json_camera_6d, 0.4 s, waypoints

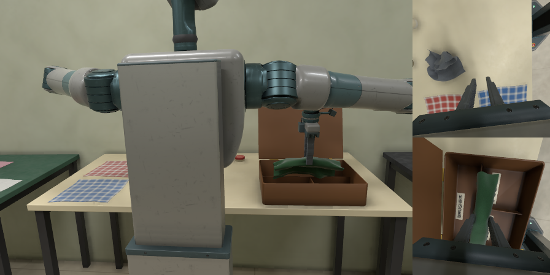R 420 91 1296, 5 94 33, -12 33 -94, 41. L -278 66 1452, 4 97 23, -12 23 -96, 30. Base. Camera 535, -4 -97 -23
{"right": {"position": [0.420, 0.091, 1.296], "rotation": [0.991, -0.007, -0.131, -0.121, 0.332, -0.935], "gripper": 0.041}, "left": {"position": [-0.278, 0.066, 1.452], "rotation": [0.992, -0.011, -0.128, -0.122, 0.234, -0.965], "gripper": 0.030}, "base": [0.000, 0.000, 0.000]}

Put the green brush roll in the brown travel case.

{"right": {"position": [0.419, 0.094, 1.293], "rotation": [0.991, -0.004, -0.130, -0.122, 0.335, -0.934], "gripper": 0.038}, "left": {"position": [-0.277, 0.066, 1.452], "rotation": [0.992, -0.012, -0.128, -0.122, 0.234, -0.965], "gripper": 0.030}, "base": [0.000, 0.000, 0.000]}
